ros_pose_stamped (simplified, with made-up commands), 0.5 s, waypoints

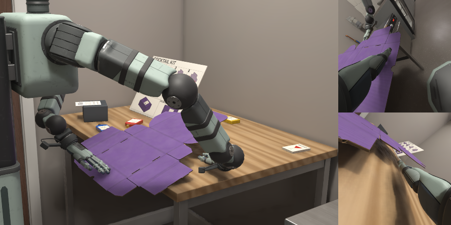R 510 -250 744, 14 37 -92, 38 84 40, 24, tips 46 87 63, 22 121 82, 4 126 89, -15 122 82. L 177 26 719, -2 -14 -99, -63 77 -9, 25, tips 47 -87 63, 22 -121 81, 4 -129 86, -15 -123 81. Base. Camera -357 -1296 1307, 54 81 -25, 83 -55 1
right_pose: {position: {x: 0.5099, y: -0.2496, z: 0.7444}, orientation: {x: 0.204, y: 0.958, z: 0.201, w: 0.029}}
right_gripper: {position: 0.0237}
right_thumb: {thumb_x: 0.0462, thumb_y: 0.0872, thumb_z: 0.0625}
right_index: {index_x: 0.0224, index_y: 0.1207, index_z: 0.0815}
right_middle: {middle_x: 0.0036, middle_y: 0.1261, middle_z: 0.0893}
right_ring: {ring_x: -0.0153, ring_y: 0.1223, ring_z: 0.0815}
left_pose: {position: {x: 0.1769, y: 0.0259, z: 0.7194}, orientation: {x: 0.335, y: -0.940, z: 0.060, w: 0.032}}
left_gripper: {position: 0.0252}
left_thumb: {thumb_x: 0.0466, thumb_y: -0.0870, thumb_z: 0.0625}
left_index: {index_x: 0.0225, index_y: -0.1208, index_z: 0.0815}
left_middle: {middle_x: 0.0040, middle_y: -0.1288, middle_z: 0.0855}
left_ring: {ring_x: -0.0152, ring_y: -0.1229, ring_z: 0.0806}
base: {forward: 0.0000, left: 0.0000, turn_left: 0.000}

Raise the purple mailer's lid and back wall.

right_pose: {position: {x: 0.5523, y: -0.1704, z: 0.7303}, orientation: {x: 0.074, y: 0.975, z: 0.183, w: 0.106}}
right_gripper: {position: 0.0227}
right_index: {index_x: 0.0224, index_y: 0.1208, index_z: 0.0816}
right_middle: {middle_x: 0.0036, middle_y: 0.1269, middle_z: 0.0874}
right_ring: {ring_x: -0.0154, ring_y: 0.1235, ring_z: 0.0806}
left_pose: {position: {x: 0.1789, y: 0.0268, z: 0.7384}, orientation: {x: 0.344, y: -0.936, z: 0.064, w: 0.031}}
left_gripper: {position: 0.0251}
left_index: {index_x: 0.0224, index_y: -0.1208, index_z: 0.0816}
left_middle: {middle_x: 0.0034, middle_y: -0.1283, middle_z: 0.0861}
left_ring: {ring_x: -0.0147, ring_y: -0.1209, ring_z: 0.0816}
base: {forward: -0.0001, left: 0.0002, turn_left: 0.000}
